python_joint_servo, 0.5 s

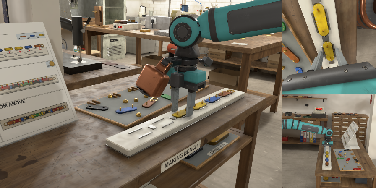R joints 3 5 98 0 76 -75, 706 -36 35, 0 0 -100, -95 32 0, 40. Camera 512 704 333, 38 -87 -32, -91 -41 2
arm.servo_j([0.057, 0.092, 1.719, 0.003, 1.329, -1.302])
arm.gripper.move(0.040)

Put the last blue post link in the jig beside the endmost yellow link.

arm.servo_j([0.050, 0.122, 1.634, 0.003, 1.383, -1.260])
